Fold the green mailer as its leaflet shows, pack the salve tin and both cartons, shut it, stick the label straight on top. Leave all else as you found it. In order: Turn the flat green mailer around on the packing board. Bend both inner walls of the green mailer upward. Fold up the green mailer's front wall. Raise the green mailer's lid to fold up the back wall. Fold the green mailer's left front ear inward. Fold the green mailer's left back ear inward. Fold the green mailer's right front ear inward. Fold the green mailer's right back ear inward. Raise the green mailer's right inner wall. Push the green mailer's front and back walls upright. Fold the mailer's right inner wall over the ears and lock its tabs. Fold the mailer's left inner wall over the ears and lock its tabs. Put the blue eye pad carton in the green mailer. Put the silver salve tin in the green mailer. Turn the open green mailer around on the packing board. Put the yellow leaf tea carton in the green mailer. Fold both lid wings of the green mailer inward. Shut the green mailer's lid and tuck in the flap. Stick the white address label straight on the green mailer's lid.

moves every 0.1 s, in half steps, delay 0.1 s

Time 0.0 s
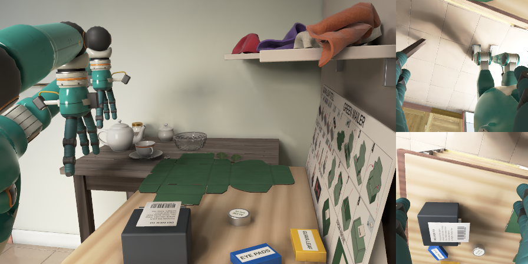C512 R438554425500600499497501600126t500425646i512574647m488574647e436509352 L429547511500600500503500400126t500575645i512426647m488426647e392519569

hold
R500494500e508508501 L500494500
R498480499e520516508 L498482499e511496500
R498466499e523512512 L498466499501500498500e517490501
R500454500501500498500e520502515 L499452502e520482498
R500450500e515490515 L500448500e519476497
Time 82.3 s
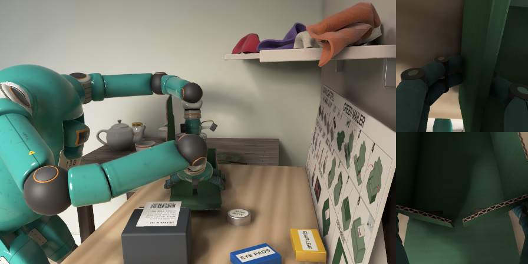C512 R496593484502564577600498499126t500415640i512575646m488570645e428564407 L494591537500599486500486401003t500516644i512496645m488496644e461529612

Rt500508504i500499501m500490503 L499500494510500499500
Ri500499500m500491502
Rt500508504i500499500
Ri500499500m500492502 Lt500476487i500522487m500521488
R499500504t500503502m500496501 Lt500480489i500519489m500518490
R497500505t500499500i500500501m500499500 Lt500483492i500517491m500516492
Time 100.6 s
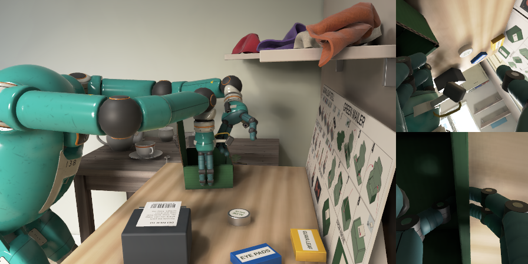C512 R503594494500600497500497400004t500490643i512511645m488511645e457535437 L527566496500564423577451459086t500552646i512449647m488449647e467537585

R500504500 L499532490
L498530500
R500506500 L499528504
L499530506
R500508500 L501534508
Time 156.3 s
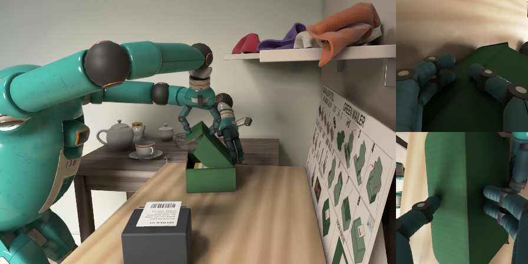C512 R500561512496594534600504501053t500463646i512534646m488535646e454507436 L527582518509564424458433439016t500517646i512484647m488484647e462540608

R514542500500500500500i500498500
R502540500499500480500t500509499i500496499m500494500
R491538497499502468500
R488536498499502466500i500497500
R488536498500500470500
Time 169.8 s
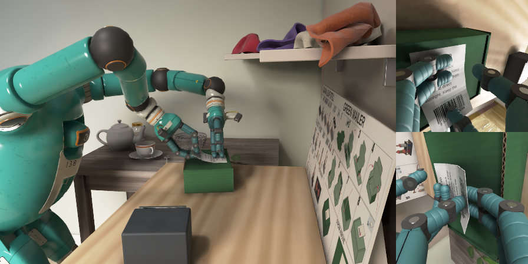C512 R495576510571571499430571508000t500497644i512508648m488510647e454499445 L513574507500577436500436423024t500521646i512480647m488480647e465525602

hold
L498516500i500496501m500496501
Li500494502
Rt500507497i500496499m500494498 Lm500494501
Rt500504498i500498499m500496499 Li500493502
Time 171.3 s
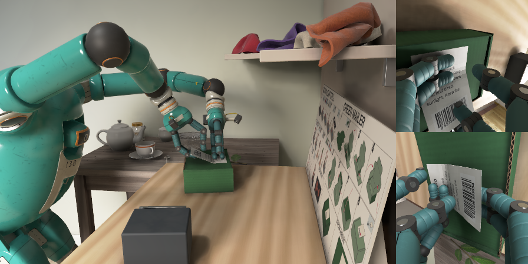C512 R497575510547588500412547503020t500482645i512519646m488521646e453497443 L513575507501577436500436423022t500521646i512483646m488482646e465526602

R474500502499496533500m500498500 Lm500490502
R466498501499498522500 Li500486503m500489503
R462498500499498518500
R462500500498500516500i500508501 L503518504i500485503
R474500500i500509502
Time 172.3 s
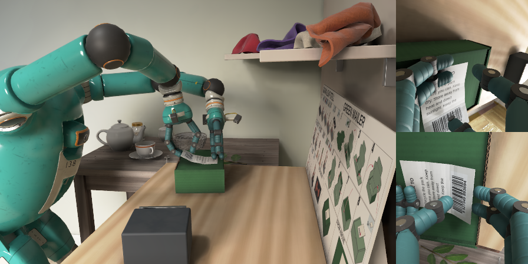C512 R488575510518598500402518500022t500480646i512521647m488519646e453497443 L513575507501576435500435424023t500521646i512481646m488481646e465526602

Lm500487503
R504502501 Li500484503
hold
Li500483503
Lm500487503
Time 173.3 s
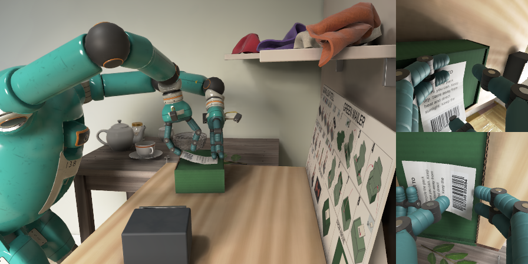C512 R487572510518598500402518500035t500473646i512526647m488526647e452496442 L513573507500577436500436423031t500521646i512473648m488473648e465525603

R478460431507470495500m500506500 L435482500i500509499m500508498e485470537
R481472416509466493500 L429492498i500514497m500511497
R485482411509462493500i500501500e431510393 L439504499i500513497
R486486409509462493500e424516400 L458522500
R487486415509462493500e420518409 L476528500
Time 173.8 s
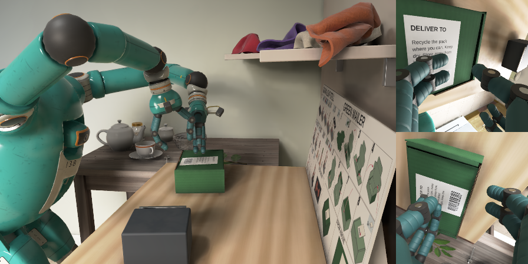C512 R482563492521597513406524475059t500461646i512538647m488537647e438495418 L497569507501577436500436423027t500521646i512477647m488478647e461518611

R488488421509462493500 L490528499m500501500
R490488433509460493500 L500524500
R492490449511460492500 L500524502
R497494466507470495500 L500518500
hold
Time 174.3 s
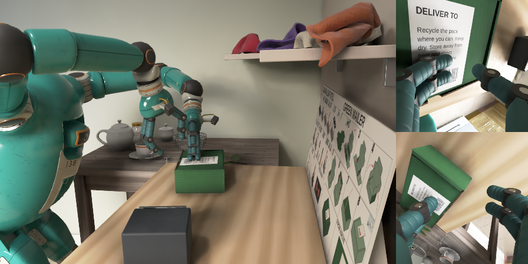C512 R479559474521594528421533449059t500461646i512538647m488537647e419501399 L494575507500577436500436423024t500521646i512481646m488480647e461521612

R502502498500496500500
Li500496502m500497501
L500510498i500495502
L500496500t500508500i500486502m500487501
L500468502t500513500i500477501m500479501
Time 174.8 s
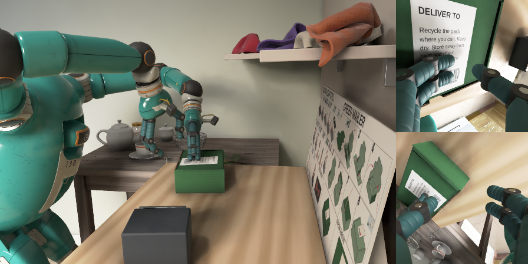C512 R478559471520592533427536442059t500461646i512538647m488537647e417502397 L494576508501577436500436423021t500521646i512483646m488482646e461521612

L500448524i500476500m500478500
L499444559500500498500i500489500m500491500
L497456585504500497500i500501500m500501500
L496468596507498495500i500505500
L497478600511498492500i500505500m500504500e453472566
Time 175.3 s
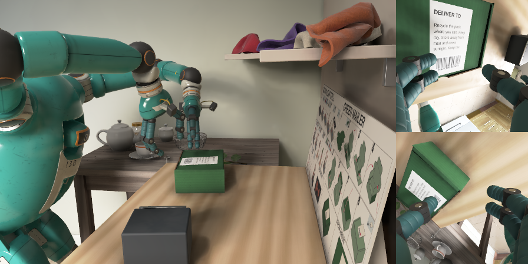C512 R479559471520592533427536442059t500461646i512538647m488537647e417502397 L494565519502577437499437423054t500534646i512462647m488463647e456516621

L497480602511500490500e447476565
L494482598511500490500e448480556
L496484592511498492500
L498486579511498492500
L497488563513498492500
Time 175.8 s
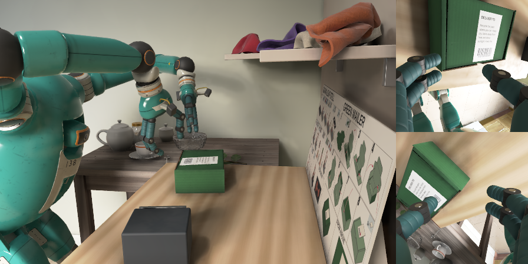C512 R478559471520592533427536442059t500461646i512538647m488537647e417501397 L493559546509583444496445417050t500534646i512467647m488467647e442510638

L498492539509498493500
L498496516
hold
hold
hold
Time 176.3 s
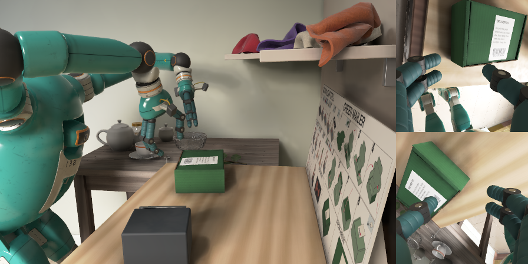C512 R479559471520592533427536442059t500461646i512538647m488537647e417501397 L493557555514585449494450414050t500534646i512467647m488467647e436508643

hold
hold
hold
hold
hold
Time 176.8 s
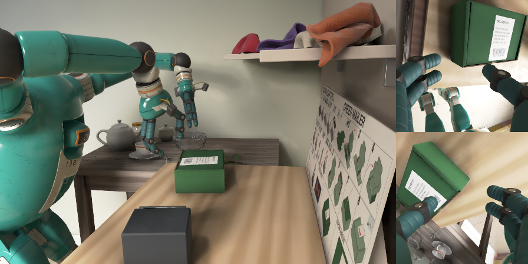C512 R479559471520592533427536442059t500461646i512538647m488537647e417501397 L493557555514585449494450414050t500534646i512467647m488467647e436508642

hold
hold
hold
hold
hold
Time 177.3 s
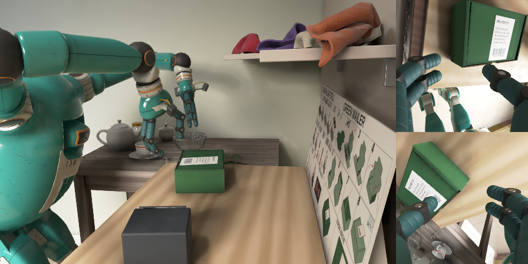C512 R479559471520592533427536442059t500461646i512538647m488537647e417501397 L493557555514585449494450414050t500534646i512467647m488467647e436508642

done
